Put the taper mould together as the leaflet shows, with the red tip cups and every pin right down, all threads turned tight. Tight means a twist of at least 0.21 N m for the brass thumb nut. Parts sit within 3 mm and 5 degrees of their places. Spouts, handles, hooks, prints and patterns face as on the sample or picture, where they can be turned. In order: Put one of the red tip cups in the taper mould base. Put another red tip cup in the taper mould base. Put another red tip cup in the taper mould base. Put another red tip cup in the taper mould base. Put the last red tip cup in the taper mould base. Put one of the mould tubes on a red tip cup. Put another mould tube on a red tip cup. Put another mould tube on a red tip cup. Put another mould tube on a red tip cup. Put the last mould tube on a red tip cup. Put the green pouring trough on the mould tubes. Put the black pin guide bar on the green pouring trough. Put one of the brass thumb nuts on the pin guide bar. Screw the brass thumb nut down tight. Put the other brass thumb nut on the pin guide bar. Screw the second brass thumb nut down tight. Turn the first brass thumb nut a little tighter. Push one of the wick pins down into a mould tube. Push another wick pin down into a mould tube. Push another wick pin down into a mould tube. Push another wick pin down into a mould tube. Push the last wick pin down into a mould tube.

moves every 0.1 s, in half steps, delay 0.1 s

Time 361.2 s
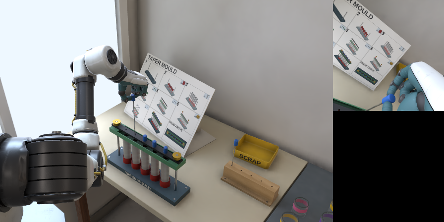C534 R476656498503600504577495564002t518534606i519558608m506545563r490543556l478542551e449657417

hold
Rt501504499
R500510496t501510495i502489493m500500501r500499501l501499501
R500532496t501517491i503483489
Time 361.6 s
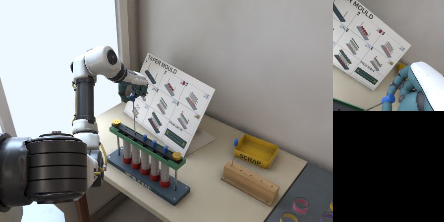C534 R476656498503600504577495564003t518534606i519558608m506545563r490543556l478542551e449657416

R500562496t502519490i504482488l500500501
R498586498i504481488r500501499
R498600498502500500500t502514493i503485491m500500499l500501499
R498600498t501510495i502489493m500500498r500501498
